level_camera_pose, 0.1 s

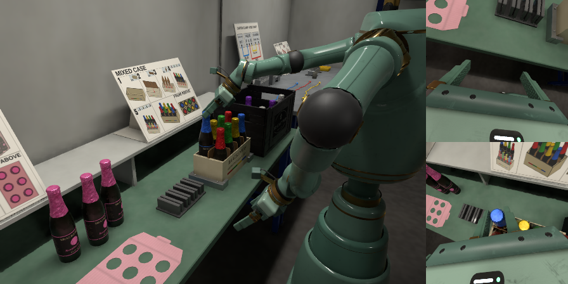R -25 335 1003, -68 74 1, 1 0 100, 30. L 104 526 661, -56 77 32, 49 -1 87, 110. Base. Camera 610, 0 41 91, 100 -1 0
R494584501432574501501500600030 L526632415444577532549499587110 B500500500

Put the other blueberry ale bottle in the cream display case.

R494591501432574501501500600024 L526631415
